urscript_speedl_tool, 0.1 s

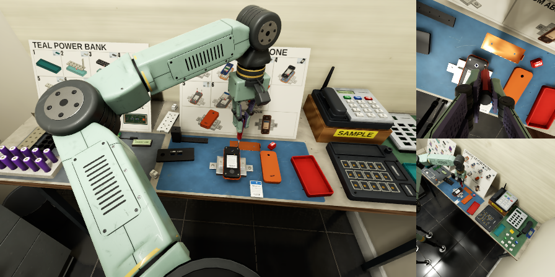R 96 376 437, 0 100 0, 95 0 30, 13. Base. Head 4 45. Camera 1320, 0 71 70, 100 0 0

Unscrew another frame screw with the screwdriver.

speedl(in_tool([0.000, 0.000, 0.012, 0.00, 0.00, 0.00]), a=5)
rq_move(255)
set_base([0.000, 0.000, 0.00])
set_head([0.00, 0.00])
